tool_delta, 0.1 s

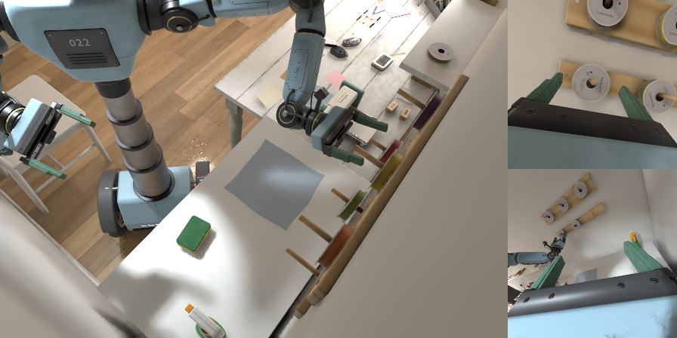R -339 657 409, 91 7 -41, -41 32 -86, 110. L 294 678 455, 76 -31 -58, -61 1 -80, 104. Camera 1965, 4 87 49, 100 -5 0

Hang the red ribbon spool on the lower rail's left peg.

R500500500 L521499455500500500500
